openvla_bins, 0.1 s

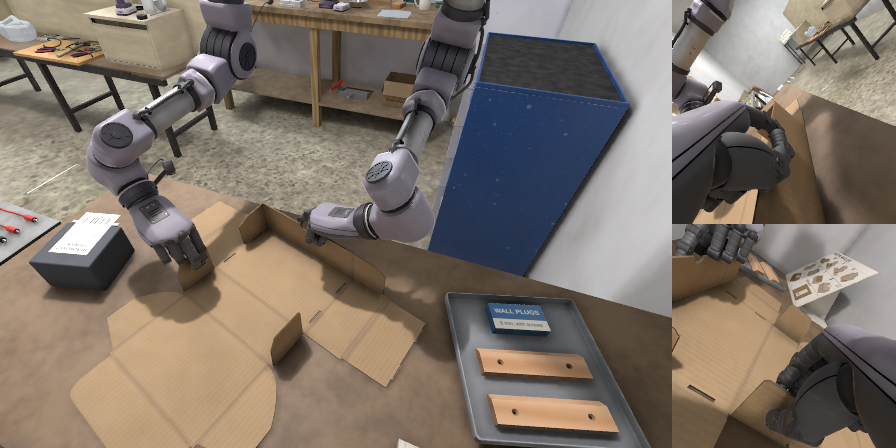R -274 68 655, 15 80 58, 76 28 -59, 11, tips 15 34 125, 22 60 125, 5 60 125, -11 40 66, -27 38 59. L -34 39 698, -37 64 68, 80 59 -12, 0, tips 32 -78 95, 26 -110 122, 5 -39 63, -11 -38 59, -27 -36 54. Base. Camera 561, 1 -73 -69

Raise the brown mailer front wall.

128 128 130 128 128 128 14 128 125 130 128 129 129 128 129 129 128 128 128 128 128 128 128 128 128 128 128 128 0 128 128 128 128 128 128 128 128 128 128 128 128 128 128 128 128 128 128
